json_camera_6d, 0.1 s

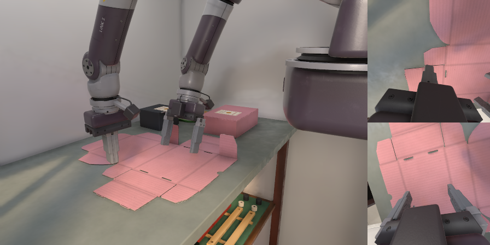R -13 62 752, -19 98 1, -79 -16 60, 94. L -176 85 662, 2 94 33, 74 -24 63, 0. Base. Camera 318, -1 -96 -28
{"right": {"position": [-0.013, 0.062, 0.752], "rotation": [-0.586, -0.107, -0.803, -0.787, -0.158, 0.596], "gripper": 0.094}, "left": {"position": [-0.176, 0.085, 0.662], "rotation": [-0.672, -0.235, 0.703, 0.741, -0.237, 0.629], "gripper": 0.000}, "base": [0.000, 0.000, 0.000]}

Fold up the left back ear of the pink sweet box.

{"right": {"position": [-0.017, 0.066, 0.746], "rotation": [-0.536, -0.108, -0.837, -0.824, -0.147, 0.547], "gripper": 0.094}, "left": {"position": [-0.200, 0.097, 0.657], "rotation": [-0.799, -0.161, 0.579, 0.601, -0.234, 0.764], "gripper": 0.000}, "base": [0.000, 0.000, 0.000]}
